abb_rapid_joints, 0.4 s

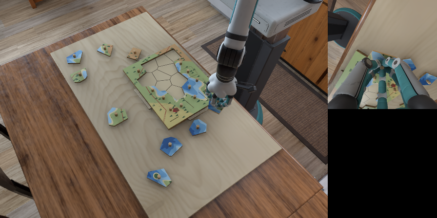R joints -36 33 118 1 29 52, 429 274 88, 0 1 -100, 96 -28 0, 7, tips 0 -12 147, 11 -4 146, 7 8 147, -6 9 148, -11 -4 147. Torso joints 844. Base. Camera 893 624 907, -28 -45 -85, -83 55 -1
MoveAbsJ [-36.3,33.3,117.6,0.9,28.9,52.0], vmax, fine, tool0;
g_MoveTo 6.8;
Set_thumb [0.0,-12.5,146.9];
Set_index [11.4,-3.8,146.3];
Set_middle [6.8,8.4,147.3];
Set_ring [-6.4,8.9,147.5];
Set_little [-11.4,-4.2,147.1];
Set_torso [844.3];
Set_base [0.0,0.0,0.0];

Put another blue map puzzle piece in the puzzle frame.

MoveAbsJ [-26.4,31.7,119.3,0.1,29.2,84.8], vmax, fine, tool0;
g_MoveTo 0.0;
Set_thumb [0.0,-4.9,142.9];
Set_index [3.4,-0.8,141.3];
Set_middle [-1.2,-0.6,140.3];
Set_ring [0.0,-0.5,141.1];
Set_little [-1.1,-1.1,141.5];
